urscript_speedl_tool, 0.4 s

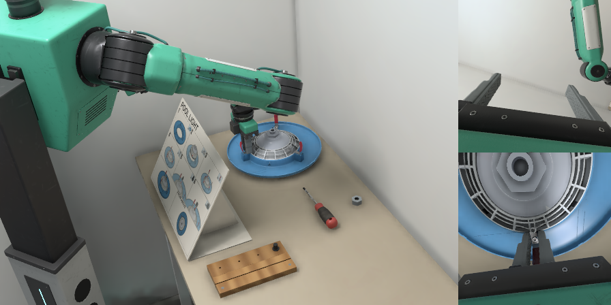R -61 1154 1645, 1 100 0, 41 -1 -91, 13. L -298 796 1609, 95 -27 14, 27 96 2, 110. Base. Camera 1202, -6 58 81, 99 10 0

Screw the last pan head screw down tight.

speedl(in_tool([0.001, -0.004, 0.001, 0.00, 0.00, -0.83]), a=5) # right
rq_move(224) # right
speedl(in_tool([0.000, 0.000, 0.000, 0.00, 0.00, 0.00]), a=5) # left
rq_move(0) # left
set_base([0.000, 0.000, 0.000])
